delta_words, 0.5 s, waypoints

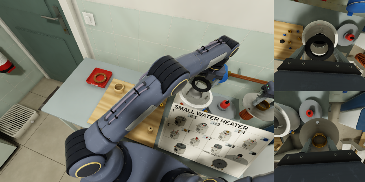R 555 527 287, 0 100 0, 96 0 -28, 50. L 334 556 428, -1 100 -1, 97 1 -26, 99. Base. Head 20 56. Camera 811, 0 83 56, 100 0 0

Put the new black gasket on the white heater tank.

R up 3 tipaway 0 close 13 L right 4 down 15 cw 1 close 14 B500500500 E499500
